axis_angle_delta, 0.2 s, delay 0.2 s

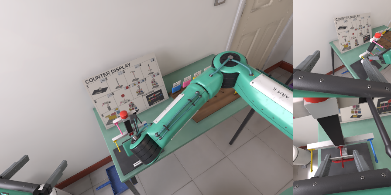R 526 141 922, 64 6 -76, 9 -100 0, 55. L 479 410 1100, 79 -46 -40, -53 -84 -9, 110. Base. Camera 196 164 1515, 64 -21 -74, -42 -90 -11

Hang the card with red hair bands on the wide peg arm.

right position: 0.4 0.0 -0.1; gripper: 4.7
left position: 0.0 0.0 0.0; rotation: 0.77 0.63 -0.11 0.1
base: 0.0 0.0 0.0
